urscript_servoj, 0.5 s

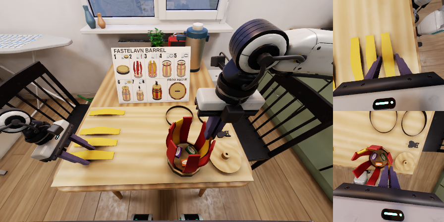R joints 101 41 -88 124 -79 92 83, 347 -134 201, 1 0 -100, 2 -100 0, 5. L joints 63 83 -85 113 -83 61 -64, 354 324 28, 1 -34 -94, -100 -3 0, 51. Torso joints 322. Base. Head 0 49. Camera 148 0 538, 66 0 -75, 0 -100 0
servoj([1.7557, 0.7157, -1.5417, 2.1691, -1.3776, 1.6141, 1.4416]) # right
rq_move(245) # right
servoj([1.0914, 1.4478, -1.4780, 1.9788, -1.4563, 1.0712, -1.1128]) # left
rq_move(154) # left
set_torso([0.322])
set_base([0.000, 0.000, 0.0000])
set_head([-0.0019, 0.8504])

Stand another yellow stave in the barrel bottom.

servoj([1.7515, 0.7150, -1.5460, 2.1722, -1.3851, 1.6102, 1.4458]) # right
rq_move(207) # right
servoj([1.0917, 1.4507, -1.4777, 1.9818, -1.4568, 1.0701, -1.1124]) # left
rq_move(234) # left
set_base([0.000, 0.000, 0.0001])
set_head([-0.0045, 0.8496])
